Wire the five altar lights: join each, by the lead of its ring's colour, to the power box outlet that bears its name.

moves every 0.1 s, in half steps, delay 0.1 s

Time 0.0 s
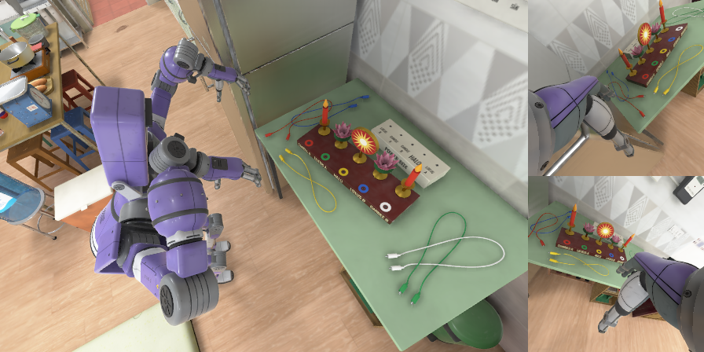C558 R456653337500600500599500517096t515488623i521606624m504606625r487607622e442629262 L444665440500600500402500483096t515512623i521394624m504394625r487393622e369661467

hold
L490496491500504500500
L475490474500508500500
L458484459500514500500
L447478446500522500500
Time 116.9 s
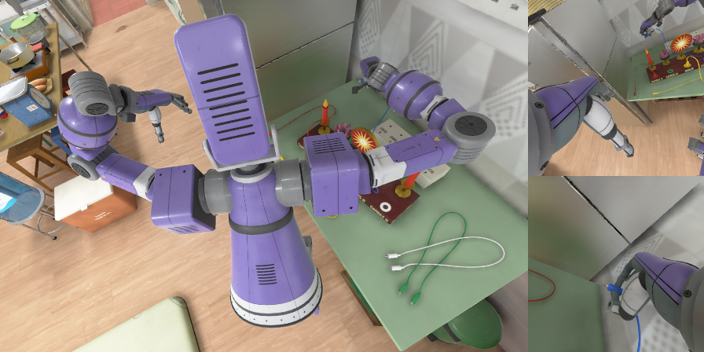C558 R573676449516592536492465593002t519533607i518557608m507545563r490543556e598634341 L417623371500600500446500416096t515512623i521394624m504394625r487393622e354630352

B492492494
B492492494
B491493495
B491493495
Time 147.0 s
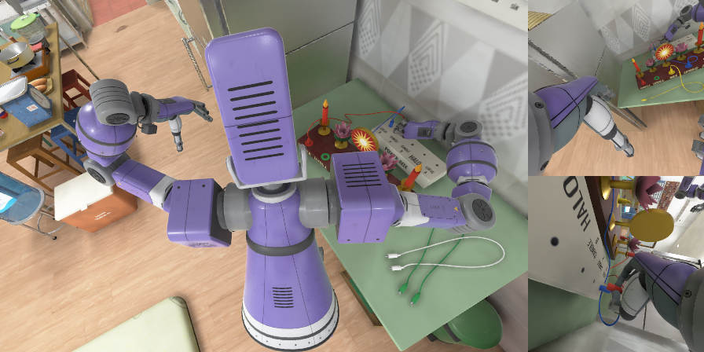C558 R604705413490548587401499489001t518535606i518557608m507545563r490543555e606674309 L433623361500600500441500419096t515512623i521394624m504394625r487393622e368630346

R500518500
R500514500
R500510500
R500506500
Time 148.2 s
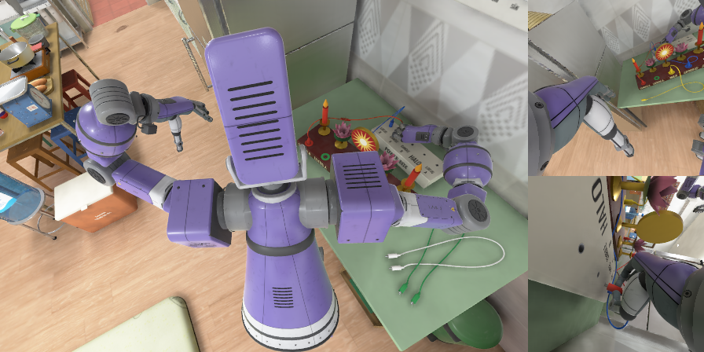C558 R604710413489548587401498489001t517535606i518557607m507545563r490543555e605677310 L433623361500600500441500419096t515512623i521394624m504394625r487393622e368630346

hold
hold
hold
R500508497
R500512497500500503500
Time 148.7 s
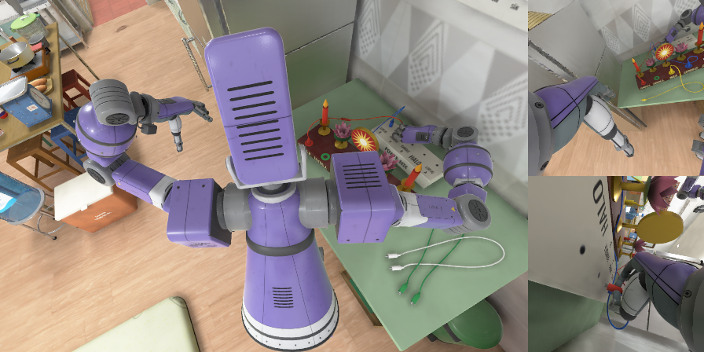C558 R604711412490548587401498489001t517535606i518557608m507545563r490543555e605676310 L433623361500600500441500419096t515512623i521394624m504394625r487393622e368630346

R501514499
R501514499
R501514499499500501500t504513495i503485490
R501518499
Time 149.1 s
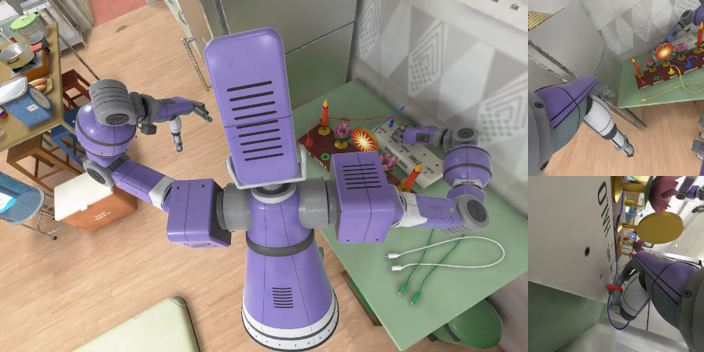C558 R604711412489547587401497489001t517535605i518557608m507545563r490543555e604677310 L433623361500600500441501419096t515512623i521394624m504394625r487393622e368630346

R500520500
R501522499499500501500
hold
hold
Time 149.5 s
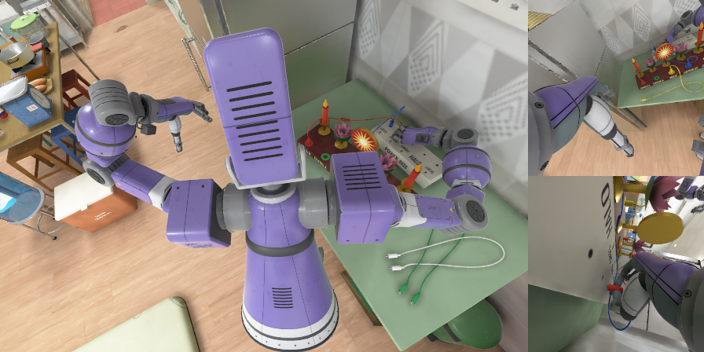C558 R604712412488547588401496489001t516535605i519557607m507545563r490543555e604678310 L433623361501600500441501419096t515512623i521394624m504394625r487393622e368630346

R501516501t503514493i502486492
hold
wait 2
R504516501500500506500
R506516500501500511500
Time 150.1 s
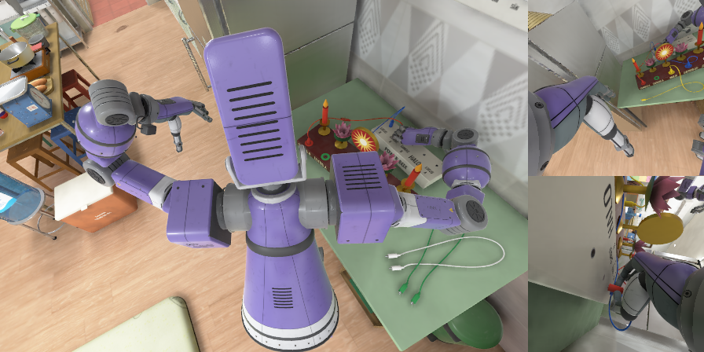C558 R604712412488547587401496489001t515535605i519557607m507545563r490543555e604678310 L433623361500600500441501419096t515512623i521394624m504394625r487393622e368630346

R506516500500500508500e485526508
R503516500500502503500e486524503
R500516500500502494500
R499516501499500486500
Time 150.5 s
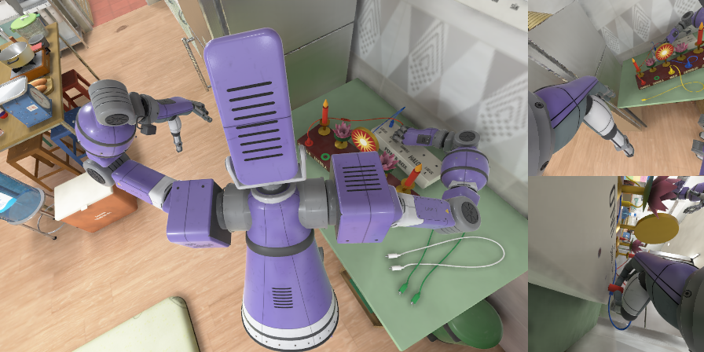C558 R604712412486545588401491488001t515535605i519558608m507545563r490543555e602681311 L433623361501600500441501419096t515512623i521394624m504394625r487393622e368630346

R499518501498500482500
R497518503495500485500
R500518503491500498500
R504518504489500509500
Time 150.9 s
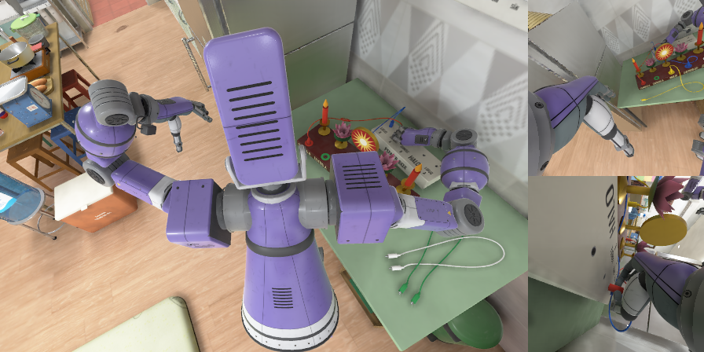C558 R604712411491547588401501489001t515535605i519557607m507545563r490543555e603680309 L433623361500600500441501419096t515512623i521394624m504394625r487393622e368630346

R507518504495500514500
R506518503503500514500
R503518503504500504500
R500518503503500494500
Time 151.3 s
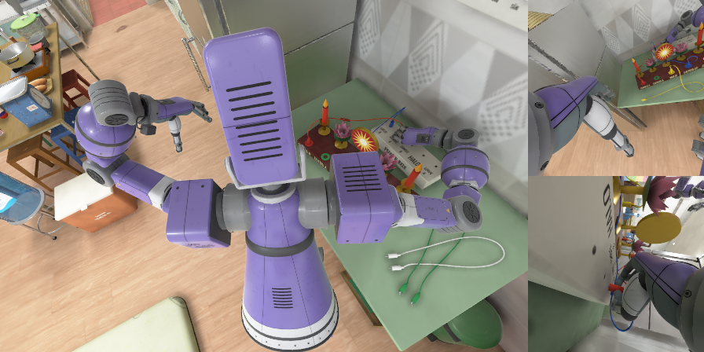C558 R604713411486548587401492489001t515536605i519558607m507545563r490543555e602680311 L433623361501600500441501419096t515512623i521394624m504394625r487393622e368630346

hold
R503518503498502496500
R503518503
R503518503499500499500
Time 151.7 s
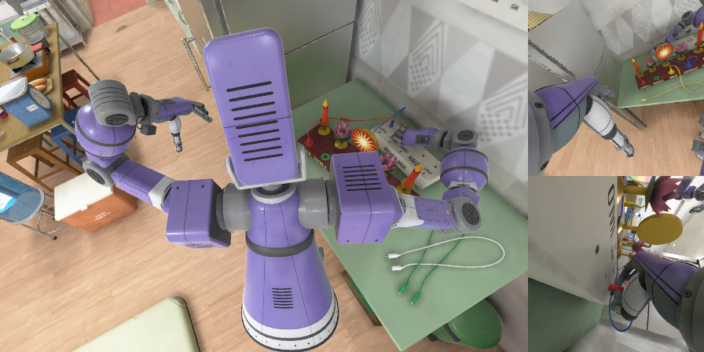C558 R604712411488547587401495489001t515536605i519558607m507545563r490543555e602681310 L433623361501600500441501419096t515512623i521394624m504394625r487393622e368630346

hold
hold
hold
hold
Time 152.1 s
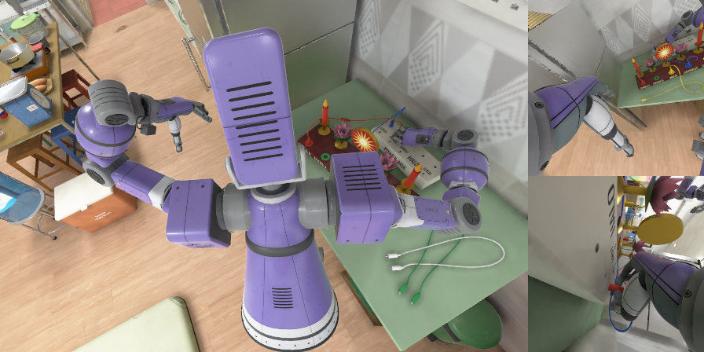C558 R604712411488547587401496489001t515536605i519558607m507545563r490543555e602681310 L433623361501600500441501419096t515512623i521394624m504394625r487393622e368630346

R502512504
R502506504499500499500
R500502503500500497500
R500498503
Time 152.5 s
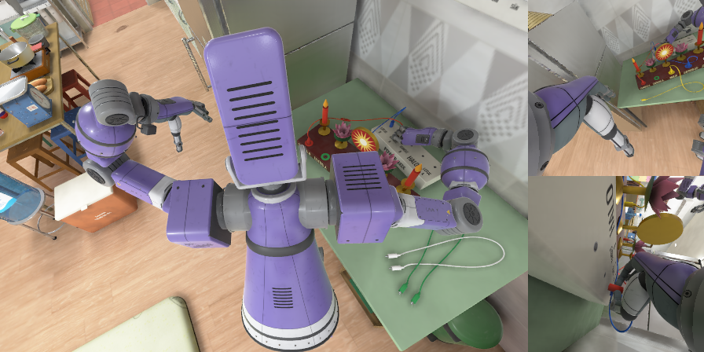C558 R604712411488548587401496489001t516535605i519558607m507545563r490543555e602680310 L433623361500600500441501419096t515512623i521394624m504394625r487393622e368630346

R502496504500500497500
R500496506
R500496506
hold
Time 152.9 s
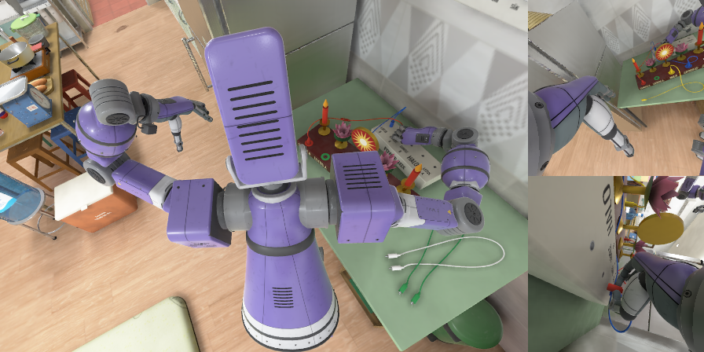C558 R604712412489548587401498489001t517535605i519557608m507545563r490543555e603680310 L433623361500600500441500419096t515512623i521394624m504394625r487393622e368630346

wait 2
Rt501512494i502487492
Rt501506497i501494497
Rt499500500i499500500
Rt500499500i499501500
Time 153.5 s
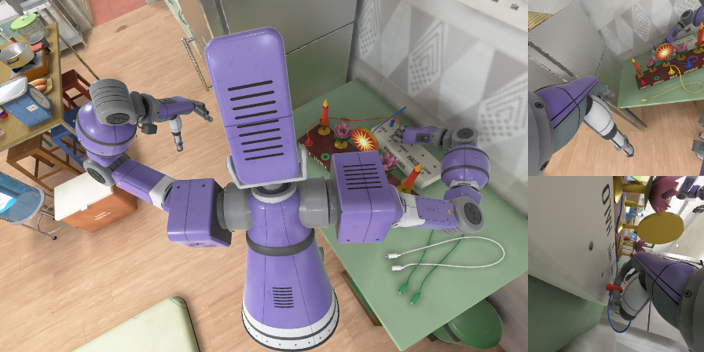C558 R604712412489548587401498489001t518535605i521557608m507545563r490543555e603680310 L433623361500600500441500419096t515512623i521394624m504394625r487393622e368630346

Rt499498500i499502500
Rt500497500i500502499
Rt499496500i499503499
Rt499490501i498510499m500499505r500498504
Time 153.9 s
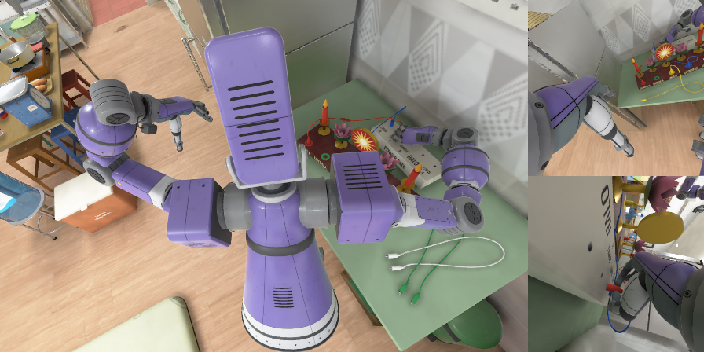C558 R604711412489548587401498489005t517533606i519560608m507545563r490543555e603680310 L433623361500600500441500419096t515512623i521394624m504394625r487393622e368630346

Rt499487501i498514500m500498507r500499505
Rt498486504i497517503m500499509r500500507
Rt498484511i498517511r500499506
Rt498489512i499513512m500501504r500499505
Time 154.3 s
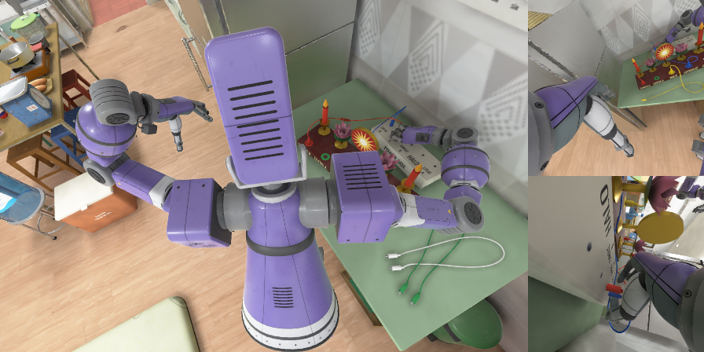C558 R604711412489548587401498489021t516522607i517571608m507543568r490542559e603680310 L433623361500600500441500419096t515512623i521394624m504394625r487393622e368630346

Rt500492509r500498503
Rt499498504i500503504m500500502
Rt500499501
Rt501499501
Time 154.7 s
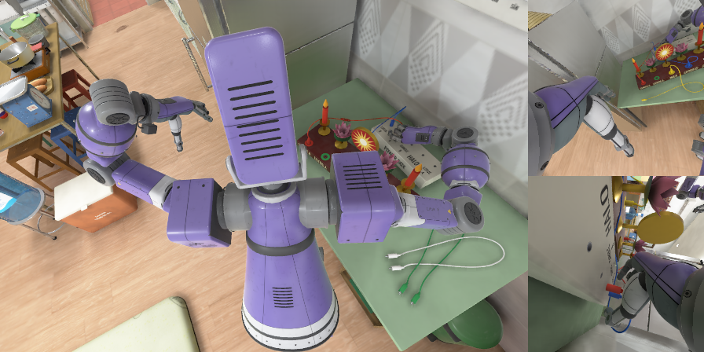C558 R604711412489548587401498489043t515508620i515587620m507544574r490540565e603680310 L433623361500600500441500419096t515512623i521394624m504394625r487393622e368630346

hold
hold
Rt500499500
R500490497499500499500
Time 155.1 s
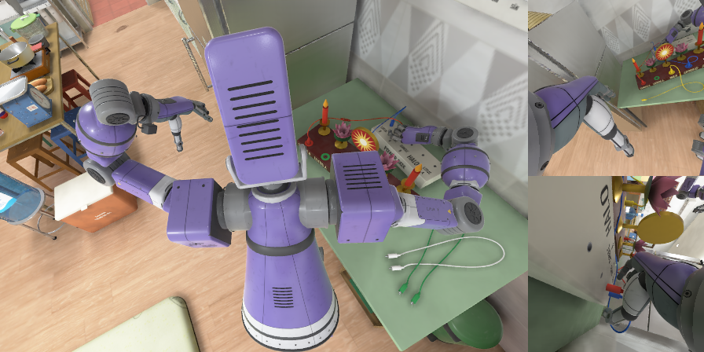C558 R604711412489548587401498489044t515507621i515588621m507543574r490540566e603680310 L433623361500600500441500419096t515512623i521394624m504394625r487393622e368630346

R500476492494498497500e515474492
R499470483486492495500
R495468476474488493500
R493472475467484492500
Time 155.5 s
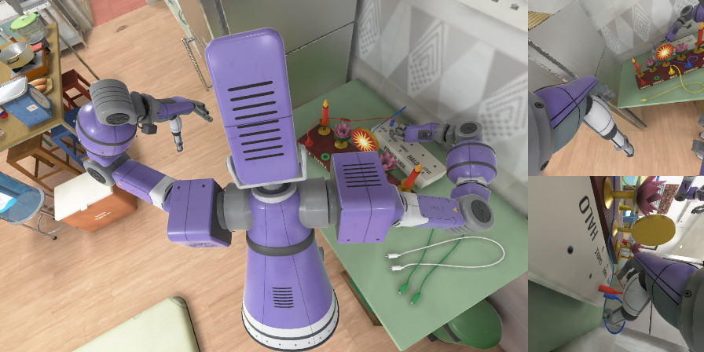C558 R604707409487554583401500485044t515506620i515588621m507543574r490540566e605675309 L433623361500600500441500419096t515512623i521394624m504394625r487393622e368631346

R492476476466484490500
R493476478464484489500
R493478478464482489500
R495478476466482490500
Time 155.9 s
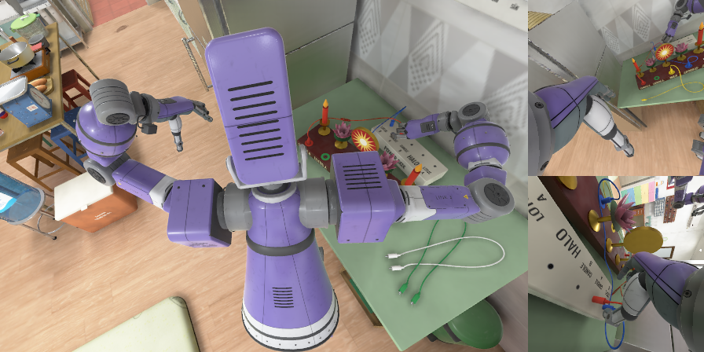C558 R602702404484575565403502474044t515506620i515588621m507543574r490540566e610662313 L433623361500600500441500419096t515512623i521394624m504394625r487393622e368630346

R495478476466484490500
R495478476467484489500
R493478475467484489500
R492480476473488491500
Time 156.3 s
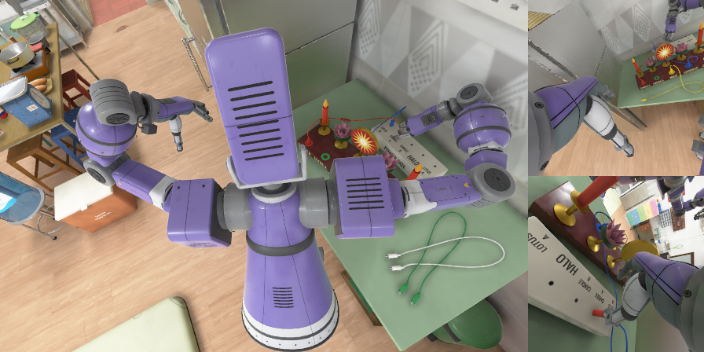C558 R601699399483587546407501463044t515506620i515588621m507543574r490540566e611657320 L433623361500600500441500419096t515512623i521394624m504394625r487393622e368630346

R492482479478490494500
R495488485487494496500
hold
hold
